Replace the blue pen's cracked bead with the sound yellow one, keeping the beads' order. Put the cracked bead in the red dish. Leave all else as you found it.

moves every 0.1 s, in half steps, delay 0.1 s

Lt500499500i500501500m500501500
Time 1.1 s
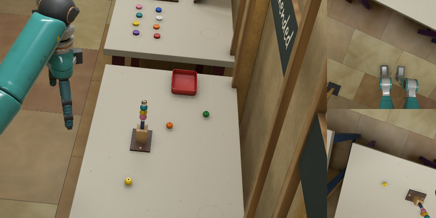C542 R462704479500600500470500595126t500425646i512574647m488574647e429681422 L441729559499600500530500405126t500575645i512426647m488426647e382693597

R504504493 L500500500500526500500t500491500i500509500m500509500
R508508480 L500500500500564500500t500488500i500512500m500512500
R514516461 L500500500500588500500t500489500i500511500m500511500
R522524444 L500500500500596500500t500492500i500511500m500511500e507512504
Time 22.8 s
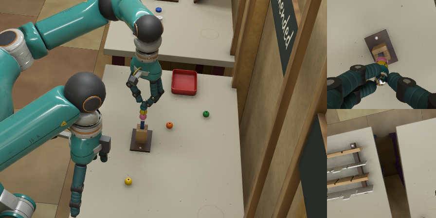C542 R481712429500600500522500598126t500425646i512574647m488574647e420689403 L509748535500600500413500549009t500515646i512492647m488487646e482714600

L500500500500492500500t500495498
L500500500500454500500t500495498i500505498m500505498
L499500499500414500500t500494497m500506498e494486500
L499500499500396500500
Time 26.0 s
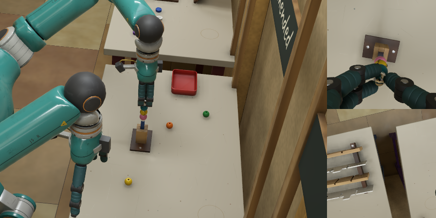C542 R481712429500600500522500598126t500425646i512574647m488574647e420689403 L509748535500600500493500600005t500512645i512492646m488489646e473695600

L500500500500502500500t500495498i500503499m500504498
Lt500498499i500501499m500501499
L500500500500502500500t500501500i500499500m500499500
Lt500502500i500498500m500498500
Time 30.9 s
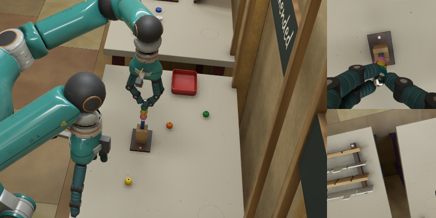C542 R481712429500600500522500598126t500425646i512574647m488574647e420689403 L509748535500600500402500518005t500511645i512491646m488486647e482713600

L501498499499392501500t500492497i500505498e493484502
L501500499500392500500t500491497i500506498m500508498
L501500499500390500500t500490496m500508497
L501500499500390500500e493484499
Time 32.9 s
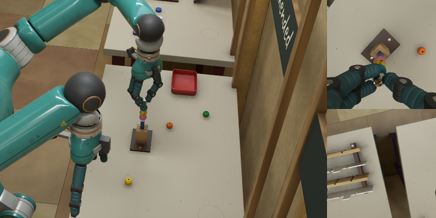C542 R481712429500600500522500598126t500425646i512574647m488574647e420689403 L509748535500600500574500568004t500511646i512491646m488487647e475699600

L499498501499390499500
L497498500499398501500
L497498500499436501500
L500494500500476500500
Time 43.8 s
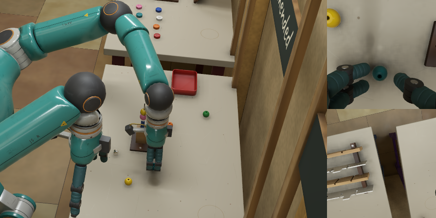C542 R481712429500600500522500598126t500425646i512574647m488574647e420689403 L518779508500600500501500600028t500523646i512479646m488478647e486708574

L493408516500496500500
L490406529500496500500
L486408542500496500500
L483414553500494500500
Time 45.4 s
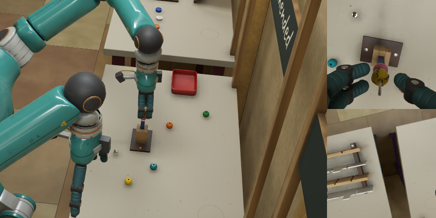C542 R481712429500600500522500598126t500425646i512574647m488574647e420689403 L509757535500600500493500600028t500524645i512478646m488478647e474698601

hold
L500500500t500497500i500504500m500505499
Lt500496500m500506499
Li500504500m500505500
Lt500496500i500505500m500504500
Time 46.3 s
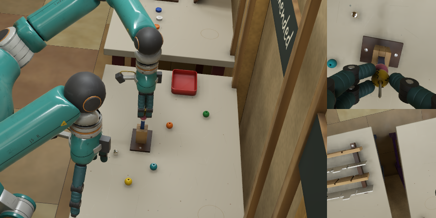C542 R481712429500600500522500598126t500425646i512574647m488574647e420689403 L509757535500600500493500600015t500517645i512486647m488485647e474698601

Lt500497499i500501499m500502499
Lt500494497i500503498m500504498
L500498500t500493497
L500482500t500495499i500502499
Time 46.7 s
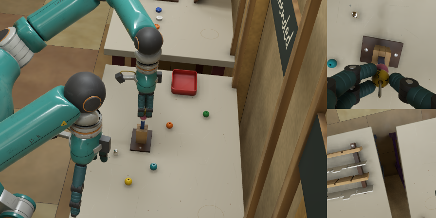C542 R481712429500600500522500598126t500425646i512574647m488574647e420689403 L509757535500600500493500600013t500517645i512487646m488486646e474698601

L500462500t500495499i500503499
L500450500i500504499
L500446500m500504499
L502440504t500495498i500505498
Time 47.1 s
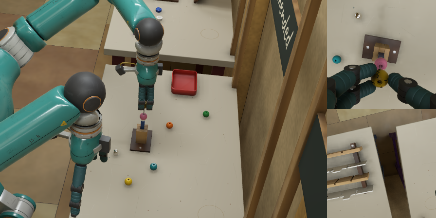C542 R481712429500600500522500598126t500425646i512574647m488574647e420689403 L509749535500600500493500600012t500516645i512486646m488486646e473696600

L506436511m500505499
L515442533
L526454554t500494498e485492519
L536478575e485502530
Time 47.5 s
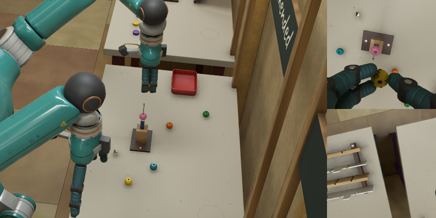C542 R481712429500600500522500598126t500425646i512574647m488574647e420689403 L511736540500600500493500600012t500516645i512487646m488487647e472693600

L541498588
L543516592m500505498
L544526591i500505498
L542536586
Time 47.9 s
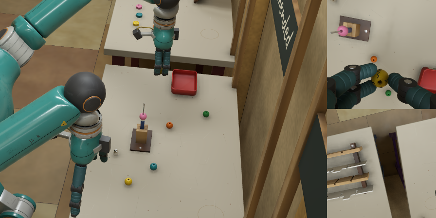C542 R481712429500600500522500598126t500425646i512574647m488574647e420689403 L520737559500600499493501600012t500516645i512487646m488487646e469696608

L541542585
L540544584t500493497
L538548582
L538552579501500499500i500506498e495522523
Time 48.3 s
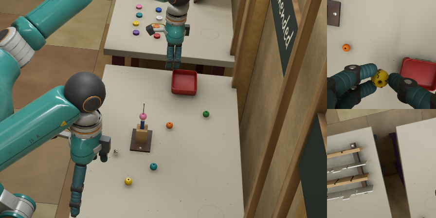C542 R481712429500600500522500598126t500425646i512574647m488574647e420689403 L529746577499600499493501600011t500515645i512487646m488487646e468703616

L538556577m500505498e496520519
L535562574
L533566570
L530568564
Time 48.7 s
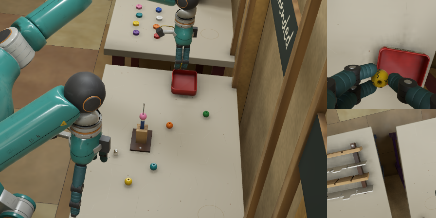C542 R481712429500600500522500598126t500425646i512574647m488574647e419689403 L536759594500600500493500600011t500515645i512487646m488487646e468708620

L527568553
L517560535
L509546517
L503524506
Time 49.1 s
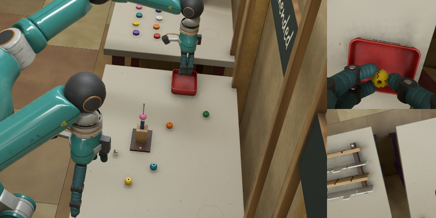C542 R481712429500600500522500598126t500425646i512574647m488574647e419689403 L541772604500600500493500600011t500515645i512487646m488487646e469714622

hold
L500500500
hold
L500502500
L501512501
L502526504
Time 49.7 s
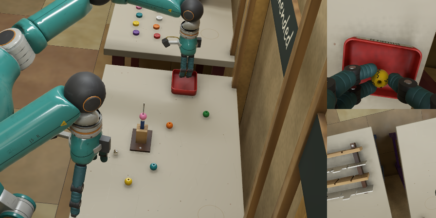C542 R481712429500600500522500598126t500425646i512574647m488574647e419689403 L541774604500600500493500600011t500515645i512487646m488487646e469715622

L502534504
L501538501
L500530500
L500520500
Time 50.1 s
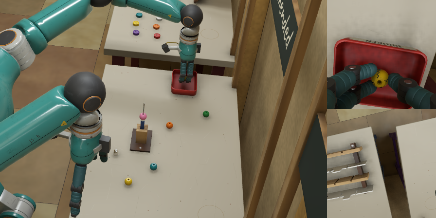C542 R481712429500600500522500598126t500425646i512574647m488574647e419689403 L542781605500600500493500600011t500515645i512487646m488487646e470717622

L500508500
hold
hold
Lt500497499i500503499m500503499
Lt500499500i500501500m500501500
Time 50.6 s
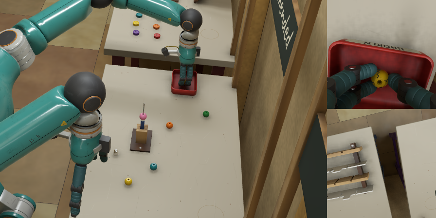C542 R481712429500600500522500598126t500425646i512574647m488574647e419689403 L542784605500600500493500600011t500515645i512487646m488487646e470718623

L500500500500502500500t500501500i500498500m500498500
Lt500503500i500497500m500497500
Li500497500m500497500
L500496500
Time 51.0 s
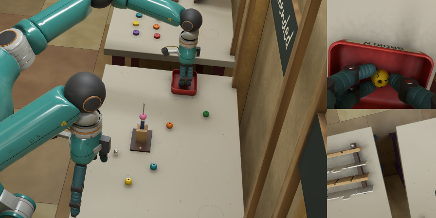C542 R481712429500600500522500598126t500425646i512574647m488574647e419689403 L542784605500600500494500600015t500517645i512485646m488485646e470718623

L500480500i500497500m500497500
L500460500t500501500m500497500e497482494
L500438494
L499424483500504500500t500501500
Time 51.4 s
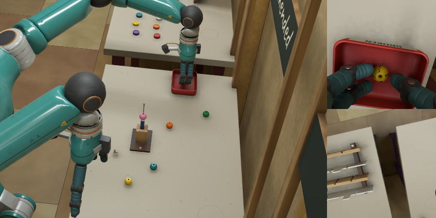C542 R481712429500600500522500598126t500425646i512574647m488574647e420689403 L542779605500600500494500600020t500519645i512482646m488482646e470716622

L499424458500506500500i500499500
L499430434500506500500
L500444415500506500500
L497460407501506501500
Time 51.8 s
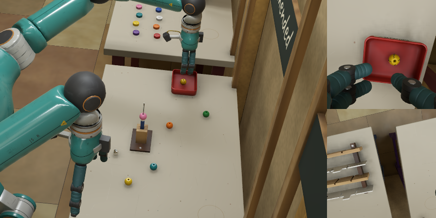C542 R481712429500600500522500598126t500425646i512574647m488574647e420689403 L542763596500600500497500600022t500520645i512481646m488481647e471711618

L494474401501508501500
L491484398500508500500e520480455
L485492396499506499500e518480457
L482496396500506500500e516486457
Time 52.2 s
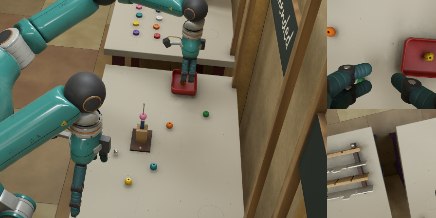C542 R481712429500600500522500598126t500425646i512574647m488574647e420689403 L541757575500600501503499600022t500520645i512481646m488481647e475706609

L478502397499508501500e516490457
L475506398499508501500e515490454
L471508402500506500500
L467512403499506499500
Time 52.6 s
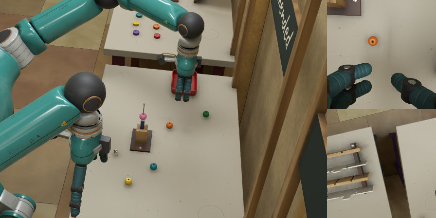C542 R481712429500600500522500598126t500425646i512574647m488574647e420689403 L536757553500600500508500600022t500520645i512481646m488481647e478704599

L463516405497506500500
L457518405499506501500
L456520409500506500500
L452522411500508500500e508494450
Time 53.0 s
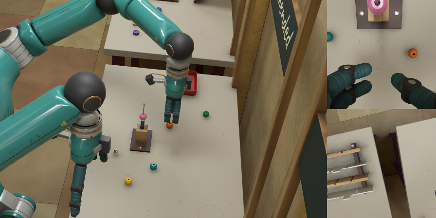C542 R481712429500600500522500598126t500425646i512574647m488574647e420689403 L528760532500600500512500599022t500520645i512481646m488481647e481703590

L448524413500508500500e505494450
L445526415499506501500e504494449
L445530418499506501500
L442534421500508500500
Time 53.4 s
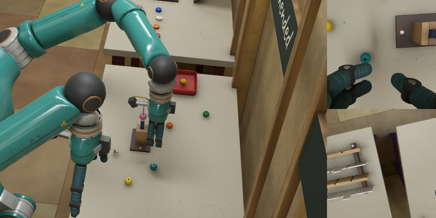C542 R481712429500600500522500598126t500425646i512574647m488574647e420689403 L518765513500600501518499598022t500520645i512481646m488481647e483701578

L442540427499508499500
L448542435497506500500
L462540453499504501500
L476534472
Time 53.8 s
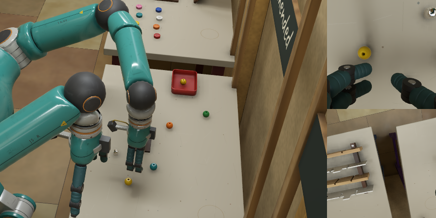C542 R481712429500600500522500598126t500425646i512574647m488574647e420689403 L506773497500600500523500597022t500520645i512481646m488481647e484703567

L490520488500502500500
hold
hold
hold
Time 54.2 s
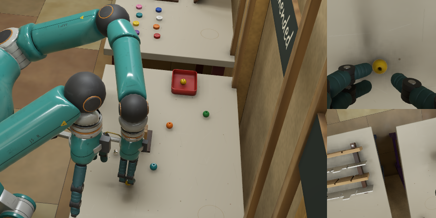C542 R481712429500600500522500598126t500425646i512574647m488574647e420689403 L502778493500600500524500597022t500520645i512481646m488481647e484704563

L497514500t500503500i500497500m500497500
L493530502
L494532500i500498500
L497526500
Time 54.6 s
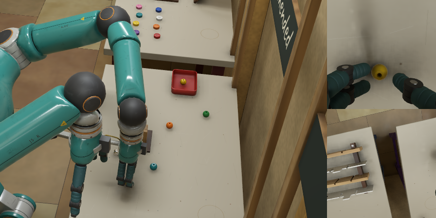C542 R481712429500600500522500598126t500425646i512574647m488574647e420689403 L502782493500600500524500597027t500522645i512478646m488479647e485706564

L500514500
hold
L500500500
hold
Lt500497500i500504500m500504500
Lt500496500m500505500
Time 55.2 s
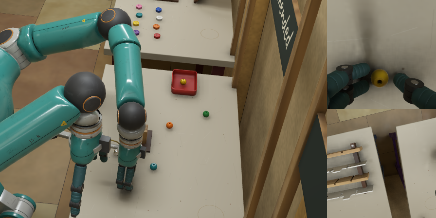C542 R481712429500600500522500598126t500425646i512574647m488574647e420689403 L501785493500600500524500597028t500523645i512478646m488478647e486707563

Li500504500m500505500
Lt500496500i500505500m500505500
Lt500496500m500505500
Lt500496500i500505500m500505500
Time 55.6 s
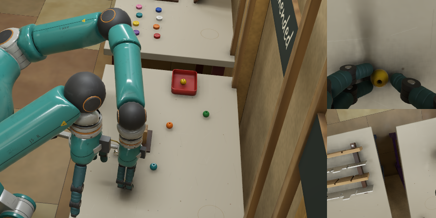C542 R481712429500600500522500598126t500425646i512574647m488574647e420689403 L501785493500600500524500597019t500519645i512483646m488483647e486707563

Lt500496500i500505500m500505500
Lt500500501i500501500m500501500
Lt500497499i500502499m500503499
Lt500493497i500504498m500505498
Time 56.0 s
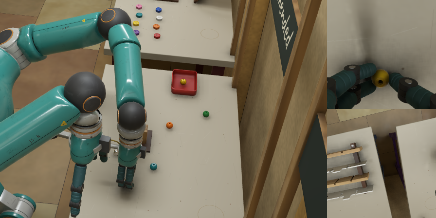C542 R481712429500600500522500598126t500425646i512574647m488574647e420689403 L501785493500600500524500597014t500517646i512486647m488486647e486707563

L500498500t500491496i500506497m500506497
L500482500500498500500i500505498
L502462504500496500500t500492497i500506498m500507497
L503438517500492500500
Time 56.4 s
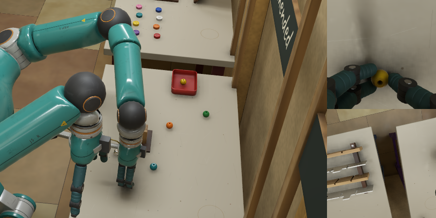C542 R481712429500600500522500598126t500425646i512574647m488574647e420689403 L501783493500600500524500597011t500515645i512487646m488487646e485706563

L505424532500488500500
L509420549500486500500
L511422562500486500500
L514424570500486500500
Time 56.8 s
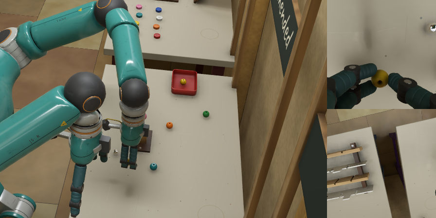C542 R481712429500600500522500598126t500425646i512574647m488574647e420689403 L503768500500600500516500599011t500515645i512487646m488487646e482700571

L512430575501484501500
L514434579501484501500e474476563
L515438580500486500500e472480562
L515444580500486500500e475486559
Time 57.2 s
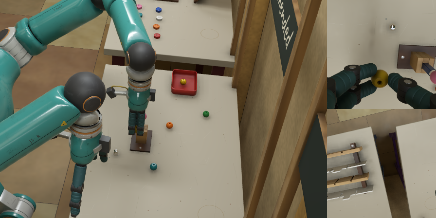C542 R481712429500600500522500598126t500425646i512574647m488574647e420689403 L505753516500600500505500600011t500515645i512487646m488487646e477694585

L515452577501486501500
L512466560501488501500
L509482544501492499500
L504492523501496499500
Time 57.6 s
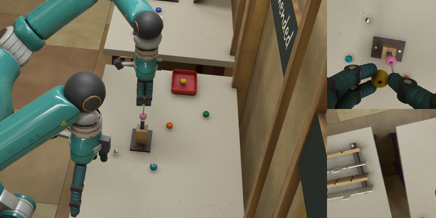C542 R481712429500600500522500598126t500425646i512574647m488574647e419689403 L508742532500600500495500600011t500515645i512487646m488487646e473692597

hold
hold
hold
hold
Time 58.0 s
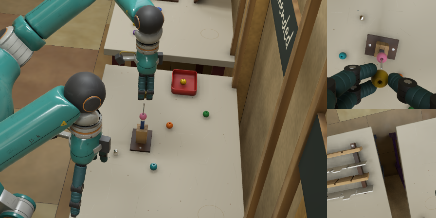C542 R481712429500600500522500598126t500425646i512574647m488574647e419689403 L509741535500600500493500600011t500515645i512487646m488487646e472692599

hold
L501504501
L501510501
L500512503
L500512503
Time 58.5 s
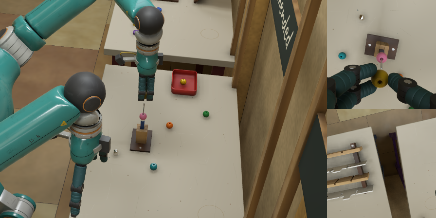C542 R481712429500600500522500598126t500425646i512574647m488574647e419689403 L509742535500600500493500600011t500515645i512487646m488487646e472693599

L500512503
L500512500
L500510500
L500510500
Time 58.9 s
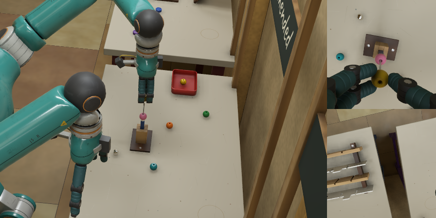C542 R481712429500600500522500598126t500425646i512574647m488574647e419689403 L509745535500600500493500600011t500515645i512487646m488487646e472694600

L500510500
L500508500
L500506500
L500506500
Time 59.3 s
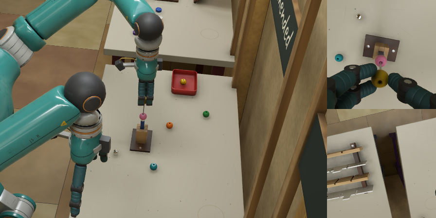C542 R481712429500600500522500598126t500425646i512574647m488574647e419689403 L509747535500600500493500600011t500515645i512487646m488487646e473694600

L500508500
L500508500
L500508500
L500510500
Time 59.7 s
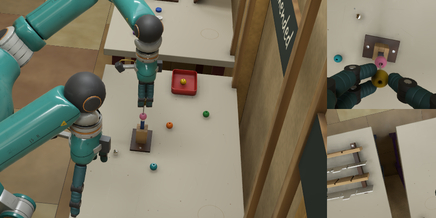C542 R481712429500600500522500598126t500425646i512574647m488574647e419689403 L509748535500600500493500600011t500515645i512487646m488487646e473695600

L500512500
L500512500
L500512500
L500512500
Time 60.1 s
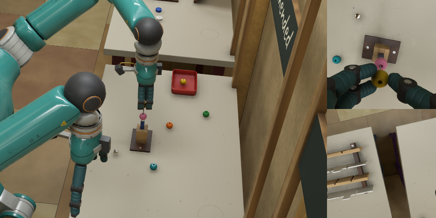C542 R481712429500600500522500598126t500425646i512574647m488574647e419689403 L509751535500600500493500600011t500515645i512487646m488487646e473696600

L500510500
L500510500
L500510500
L500512500
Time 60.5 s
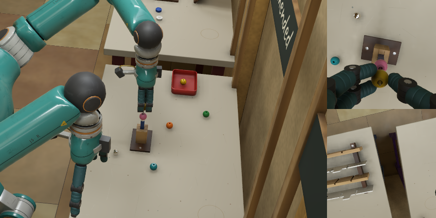C542 R481712429500600500522500598126t500425646i512574647m488574647e419689403 L509753535500600500493500600011t500515645i512487646m488487646e474696601

L500512500
L500512500
L500510500
L500510500
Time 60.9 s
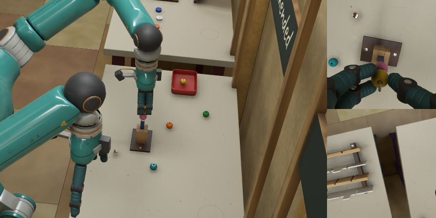C542 R481712429500600500522500598126t500425646i512574647m488574647e419689403 L509756535500600500493500600011t500515645i512487646m488487646e474697601

L500508500
L500504500
L500502500
hold
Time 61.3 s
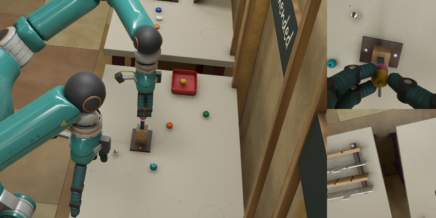C542 R481712429500600500522500598126t500425646i512574647m488574647e419689403 L509757535500600500493500600011t500515645i512487646m488487646e474698601

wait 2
Lt500496499i500503499m500504499
L500500500500502500500t500499500i500501500m500501500
Lt500502500i500498500m500498500
L500500500500502500500t500503500i500497500m500497500
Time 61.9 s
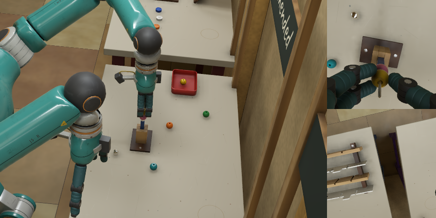C542 R481712429500600500522500598126t500425646i512574647m488574647e419689403 L509757535500600500493500600012t500516645i512486646m488487647e474698601

Lt500504500i500496500m500496500
L500496500t500505500i500494500m500493500
L500480500
L500460500i500496500
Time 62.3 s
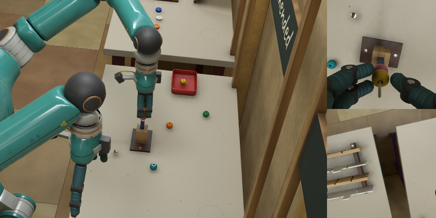C542 R481712429500600500522500598126t500425646i512574647m488574647e419689403 L509757535500600500494500600021t500520645i512482646m488483647e474698601

L499446499e488478492
L500442497500498500500t500501500e488476489
L504450487500500500500
L509468473
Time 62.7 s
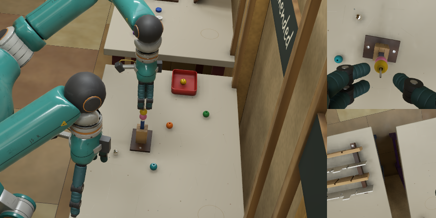C542 R481712429500600500522500598126t500425646i512574647m488574647e420689403 L509747535500600500494500600027t500522645i512479646m488478647e472694600

L518496448500502500500
L524524427500502500500
L526548423500504500500
L524566427500504500500
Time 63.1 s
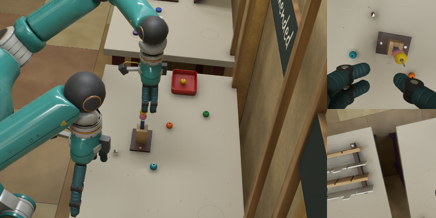C542 R481712429500600500522500598126t500425646i512574647m488574647e420689403 L512745525500600500495500600027t500523645i512478646m488478647e476693589

L521578440
L517588450499504499500
L513590466499504499500
L508590477500504500500e518532478
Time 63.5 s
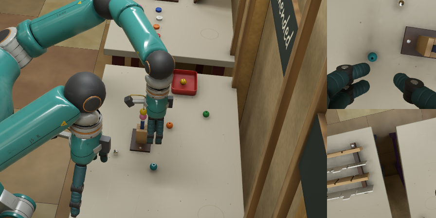C542 R481712429500600500522500598126t500425646i512574647m488574647e420689403 L517761511500600500498500600027t500523645i512478646m488478647e482700577

L504572487e511522485
L501550496
L500526500
L500508500
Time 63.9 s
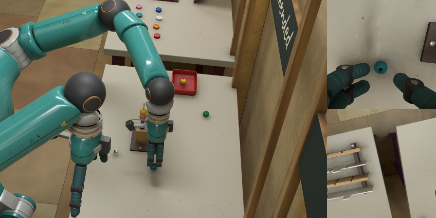C542 R481712429500600500522500598126t500425646i512574647m488574647e420689403 L518777508500600500500500600027t500523645i512478646m488478647e485705573

hold
hold
L501516501
L501530501
